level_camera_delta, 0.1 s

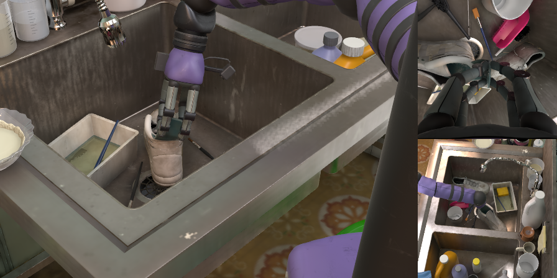R -64 647 862, -20 90 -37, 18 -34 -92, 0, tips 18 -3 147, 18 12 148, -18 7 148, -18 -8 147. Camera 796, 0 61 79, 100 0 0

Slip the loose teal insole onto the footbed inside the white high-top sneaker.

R500497500512504502500t500520489i500469484m500472482r500527485
